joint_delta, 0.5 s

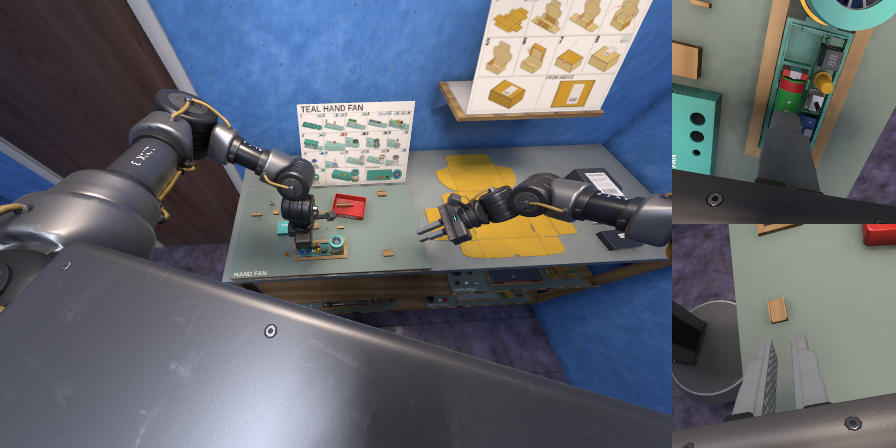R joints 81 36 -116 86 -32 31 38, 497 -149 120, -22 67 -71, 95 32 0, 13. L joints 79 26 -118 111 -62 -20 100, 407 197 51, 0 0 -100, -95 -32 0, 0. Torso joints 891. Base. Head 15 59. Camera 115 18 721, 50 14 -86, 27 -96 0

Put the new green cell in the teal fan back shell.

R500496500492499506500500 L482497498472514496476500 T499 B500500500
